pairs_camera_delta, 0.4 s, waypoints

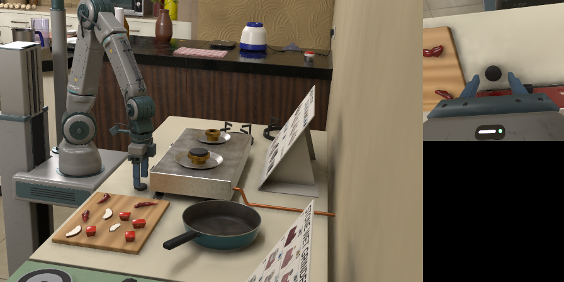R -220 114 1731, -4 95 32, 20 -31 93, 64. Base. Camera 719, 4 -95 -32

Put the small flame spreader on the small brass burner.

position x=-2 y=+20 z=+7 rotation rx=-0.1 ry=+0.0 rz=-0.1
